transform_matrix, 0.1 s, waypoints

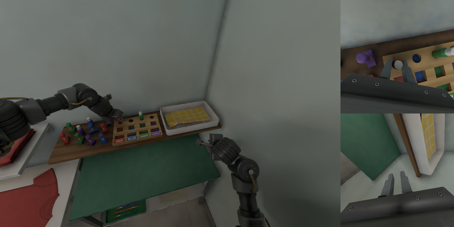R 534 -205 1084, 67 -4 -74, 74 -3 67, 18. L 698 311 1099, 46 -7 -89, -16 -99 0, 26. Base. Head 0 41. Camera 134 0 1645, 75 0 -66, 0 -100 0
right matrix: 0.049 0.743 0.667 0.534 0.999 -0.035 -0.036 -0.205 -0.003 0.668 -0.744 1.084; gripper: 0.018
left matrix: 0.875 -0.162 0.455 0.698 -0.145 -0.987 -0.073 0.311 0.461 -0.002 -0.887 1.099; gripper: 0.026
base: 0.000 0.000 0.000
head: 0.001 0.722

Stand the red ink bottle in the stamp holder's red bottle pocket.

right matrix: 0.046 0.741 0.670 0.534 0.999 -0.032 -0.033 -0.205 -0.003 0.671 -0.741 1.084; gripper: 0.019
left matrix: 0.879 -0.162 0.448 0.698 -0.145 -0.987 -0.072 0.311 0.454 -0.001 -0.891 1.098; gripper: 0.042
base: 0.000 0.000 -0.001
head: 0.004 0.715
